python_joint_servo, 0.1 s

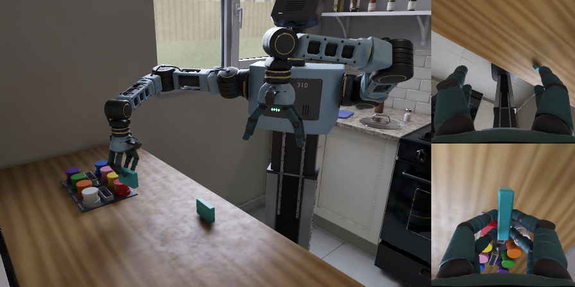R joints 60 94 -71 98 91 -79 17, 384 -521 149, 0 0 -100, 97 -22 0, 16, tips 19 -13 131, 19 19 131, -19 17 131, -19 -16 131. L joints 118 13 -97 73 -64 97 -29, 485 18 378, 0 0 -100, 0 -100 0, 112, tips 19 66 131, 19 -66 131, -19 -66 131, -19 66 131. Torso joints 815. Base. Camera 1255 165 648, -87 -34 -35, -36 93 0
right.servo_j([1.052, 1.643, -1.239, 1.702, 1.585, -1.378, 0.289])
right.gripper.move(0.016)
right.move_thumb(0.019, -0.013, 0.131)
right.move_index(0.019, 0.019, 0.131)
right.move_middle(-0.019, 0.017, 0.131)
right.move_ring(-0.019, -0.016, 0.131)
left.servo_j([2.053, 0.225, -1.685, 1.282, -1.120, 1.701, -0.510])
left.gripper.move(0.112)
left.move_thumb(0.019, 0.066, 0.131)
left.move_index(0.019, -0.066, 0.131)
left.move_middle(-0.019, -0.066, 0.131)
left.move_ring(-0.019, 0.066, 0.131)
torso.move(0.815)
base.move(0.000, 0.000, 0.000)

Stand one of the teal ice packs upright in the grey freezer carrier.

right.servo_j([1.021, 1.663, -1.256, 1.527, 1.625, -1.335, 0.207])
right.gripper.move(0.001)
right.move_thumb(0.019, 0.002, 0.124)
right.move_index(0.019, -0.004, 0.120)
right.move_middle(-0.019, -0.007, 0.120)
right.move_ring(-0.019, 0.005, 0.121)
